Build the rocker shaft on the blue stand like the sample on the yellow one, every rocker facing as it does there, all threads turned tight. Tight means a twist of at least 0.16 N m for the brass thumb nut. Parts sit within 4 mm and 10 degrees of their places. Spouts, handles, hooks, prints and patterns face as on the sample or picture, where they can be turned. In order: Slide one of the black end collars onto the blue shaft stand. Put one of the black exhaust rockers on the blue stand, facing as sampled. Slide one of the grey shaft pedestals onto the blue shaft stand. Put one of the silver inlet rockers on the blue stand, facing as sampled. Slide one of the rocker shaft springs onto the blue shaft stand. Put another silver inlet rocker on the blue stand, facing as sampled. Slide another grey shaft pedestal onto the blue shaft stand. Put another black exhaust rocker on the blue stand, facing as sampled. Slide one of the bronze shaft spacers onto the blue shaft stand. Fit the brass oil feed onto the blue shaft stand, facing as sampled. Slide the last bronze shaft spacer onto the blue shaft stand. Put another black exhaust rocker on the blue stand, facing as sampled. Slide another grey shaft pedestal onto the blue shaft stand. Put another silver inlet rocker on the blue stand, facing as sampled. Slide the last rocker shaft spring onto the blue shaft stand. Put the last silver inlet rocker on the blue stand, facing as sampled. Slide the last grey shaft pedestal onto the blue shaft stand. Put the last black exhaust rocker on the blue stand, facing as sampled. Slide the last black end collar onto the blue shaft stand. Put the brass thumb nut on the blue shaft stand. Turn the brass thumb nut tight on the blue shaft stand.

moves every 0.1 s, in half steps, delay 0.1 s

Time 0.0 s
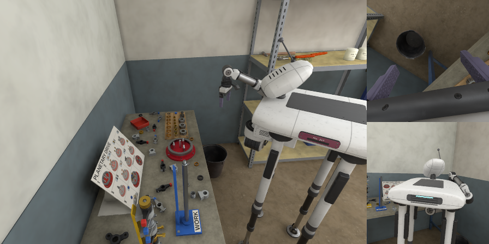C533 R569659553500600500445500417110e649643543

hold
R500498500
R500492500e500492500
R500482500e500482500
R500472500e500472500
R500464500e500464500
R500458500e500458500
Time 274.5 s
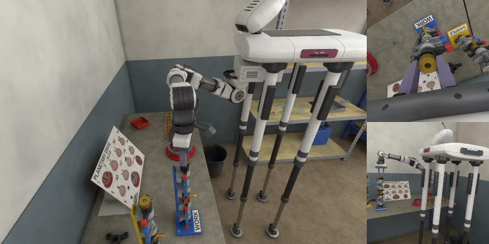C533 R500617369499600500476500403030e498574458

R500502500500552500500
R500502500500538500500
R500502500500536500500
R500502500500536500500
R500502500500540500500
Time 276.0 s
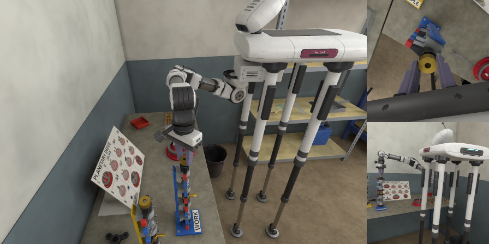C533 R500617369499600500432499574030e497575458

R500502500500540500500
R500502500500536500500
R500502500500536500500
R500502500500540500500e495510503
R498502501499564498500e493514500
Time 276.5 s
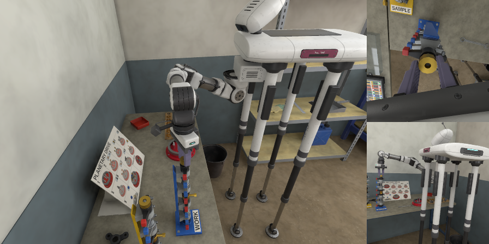C533 R500617369499600500459499591030e498574458

R498502501499590498500
R500502500500604500500e502494503
R500502500500602500500e496506500
R500502500500580500500
R498502501500554500500
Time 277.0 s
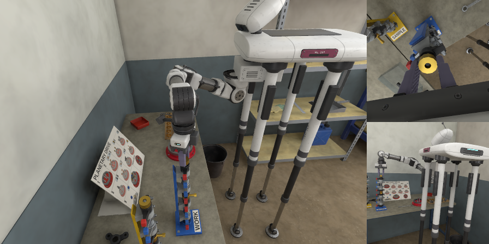C533 R500618369499600500536500593030e497575458

R498502501500538500500
R498502501500536500500
R500502500500536500500
R500502500500540500500
R500502500498564501500
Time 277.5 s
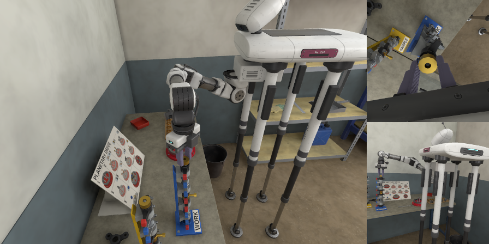C533 R500618369499600501567500574030e498573458

R498502501498584501500
R498502501500562500500
hold
R500502500500504500500
hold
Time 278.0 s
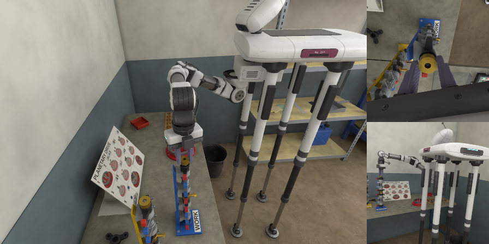C533 R500618369499600500593501537030e499571458

hold
R500500500500500500500
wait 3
R500502500500496500510
R500502500500486500509
R500502500500450500500
R500502500500410500500
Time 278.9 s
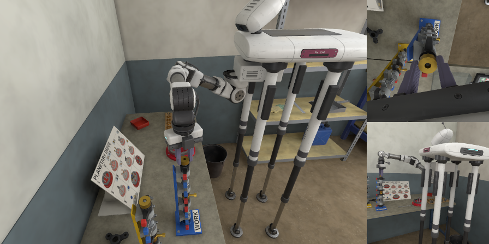C533 R500618369499600500591501540030e499571458

R500502500500390500500
R500502500500386500500
R500500500500386500500
R500500500500386500500
R500500500501386502500
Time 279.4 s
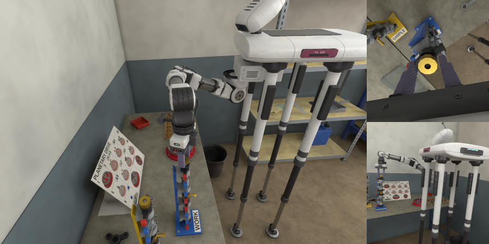C533 R500618369499600500523500597039e497576458

R500500500501386502500
R500500500500386500500
R500500500500386500500
R500500500500386500500
R500500500500386500500
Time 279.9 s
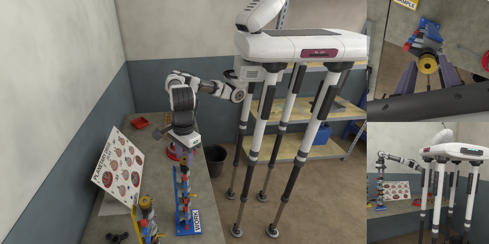C533 R500618369499600500429499570039e495580457

R500500500500386500500
R500500500500386500500
R500500500501386502500
R500500500501386502500
R500500500500386500500
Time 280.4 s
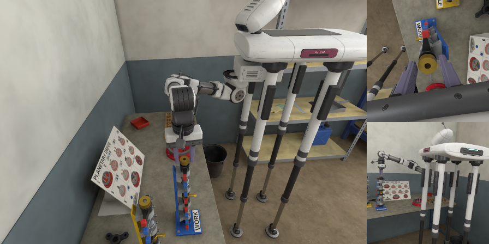C533 R500618369499600501406499465039e494584455

R500502500500386500500
R500500500500386500500e499498503
R500500500500386500500
R500500500500386500500
R500500500500386500500
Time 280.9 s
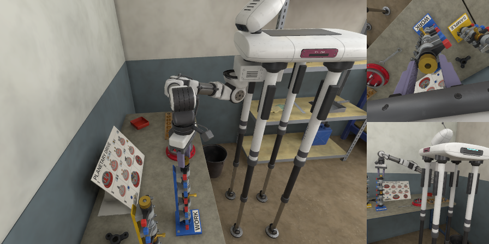C533 R500618369499600500472500404039e494585456

R500500500501386502500
R500500500501386502500e503492501
R500500500500386500500e503484505
R498500501500386500500
R500500500500386500500
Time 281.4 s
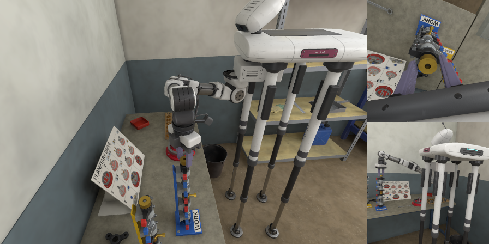C533 R500618369499600500568501426039e494585456

R500500500501394502461
R500500500501434502500
R500500500500484500500
R500500500500544500500
R500500500500590500500
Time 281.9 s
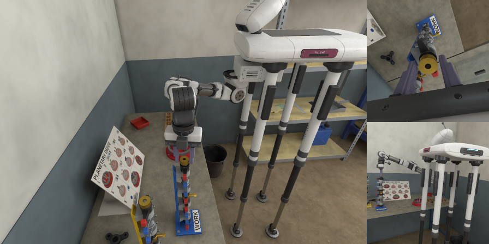C533 R500618369499600500599501486039e494586455

R500500500500612500500
R500500500500614500500
R500500500500614500500
R500500500499610498500
R500500500499586498500
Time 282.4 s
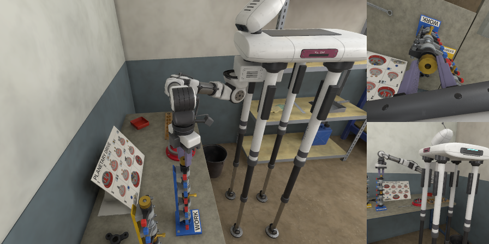C533 R500618369499600500539501408031e495583456

R500500500500556500500
R500500500500540500500
R500500500500538500500
R500500500500538500500
R500500500500544500500
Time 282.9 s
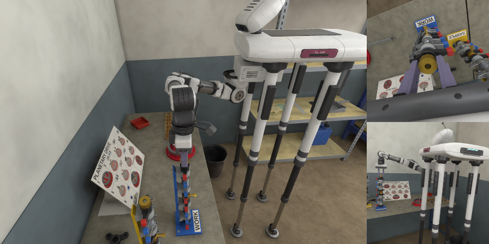C533 R500618369499600500495500400031e495581456

R500500500500568500500
R500500500498596501500
R500500500498610501500
R500500500500614500500
R500500500500616500500
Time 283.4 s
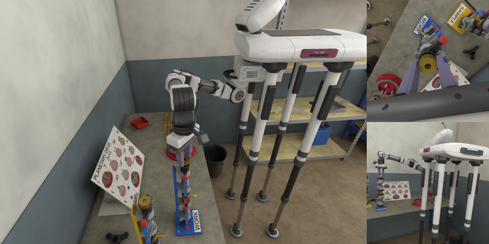C533 R500618369499600500433499426031e496578457

R500500500498616501500
R500500500499614498500
R500500500499614498500e502494503
R500500500500614500500e498502501
R500500500500616500500
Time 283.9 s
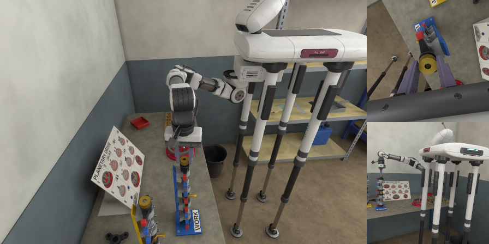C533 R500618369499600500402499520031e497575458

R500500500500616500500e499502503
R500500500500614500500
R500500500499614498500e501496502
R500500500499616498500e498502501
R500500500500616500500e497508502
